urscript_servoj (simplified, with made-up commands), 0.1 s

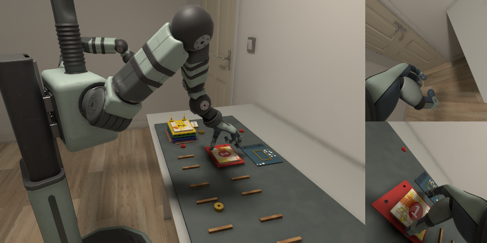R joints 150 36 17 136 47 22 10, 435 -295 62, 1 0 -100, 91 -41 1, 81, tips 13 -10 103, 20 86 105, 5 87 106, -8 34 55. L joints 152 62 33 111 58 5 -39, 502 371 135, 0 0 -100, -99 -17 0, 17, tips 14 -19 90, 14 -60 91, 6 -36 63, -8 -34 56. Torso joints 630. Base. Camera -121 -791 469, 55 74 -39, 80 -60 -2
right: servoj([2.6251, 0.6271, 0.3011, 2.3653, 0.8214, 0.3802, 0.1736])
right: rq_move(0)
right: set_thumb([0.013, -0.010, 0.103])
right: set_index([0.020, 0.086, 0.105])
right: set_middle([0.005, 0.087, 0.106])
right: set_ring([-0.008, 0.034, 0.055])
left: servoj([2.6563, 1.0769, 0.5801, 1.9345, 1.0188, 0.0802, -0.6788])
left: rq_move(200)
left: set_thumb([0.014, -0.019, 0.090])
left: set_index([0.014, -0.060, 0.091])
left: set_middle([0.006, -0.036, 0.063])
left: set_ring([-0.008, -0.034, 0.056])
set_torso([0.630])
set_base([0.000, 0.000, 0.0000])

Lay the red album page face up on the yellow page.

right: servoj([2.6116, 0.6235, 0.3024, 2.3643, 0.8184, 0.3906, 0.1785])
right: set_index([0.020, 0.089, 0.104])
right: set_middle([0.006, 0.090, 0.105])
left: rq_move(199)
left: set_thumb([0.014, -0.018, 0.090])
set_base([0.000, 0.000, -0.0002])
